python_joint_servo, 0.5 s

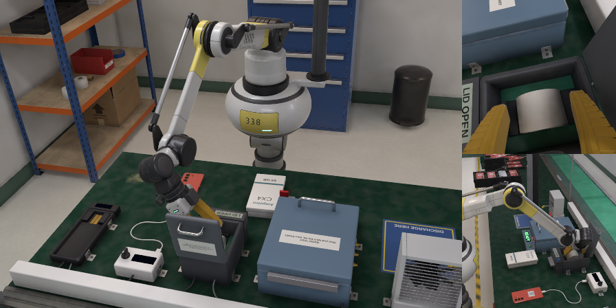R joints 11 74 132 32 96 -98, 733 2 93, 0 53 -85, 100 -2 -1, 85. Torso joints 191. Camera 1692 391 1033, -80 -26 -54, -28 96 -6
arm.servo_j([0.192, 1.287, 2.305, 0.556, 1.671, -1.711])
arm.gripper.move(0.085)
torso.move(0.191)

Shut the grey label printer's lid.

arm.servo_j([0.138, 1.068, 2.230, 0.389, 1.576, -1.360])
